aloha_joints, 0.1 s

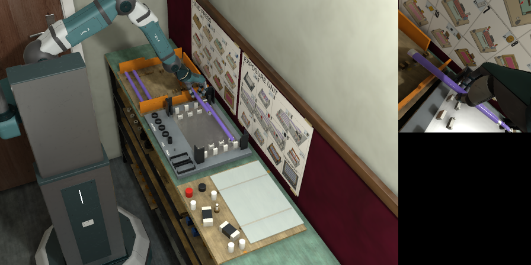R joints 90 58 98 -14 0, 78 -597 921, 0 0 -100, 0 -100 0, 11, tips 15 34 125, 22 58 126, 4 60 125. Torso joints 811. Base. Camera -1428 60 2225, 67 -30 -68, -41 -91 0
[1.565, 1.020, 1.716, -0.242, 0.002, 0.11, 0.015, 0.034, 0.125, 0.022, 0.058, 0.126, 0.004, 0.060, 0.125, 0.811, 0.000, 0.000, 0.000]

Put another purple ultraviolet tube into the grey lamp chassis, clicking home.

[1.563, 1.020, 1.717, -0.242, 0.003, 0.00, 0.018, 0.047, 0.120, 0.021, 0.050, 0.123, 0.004, 0.056, 0.123, 0.811, -0.053, 0.000, -0.001]
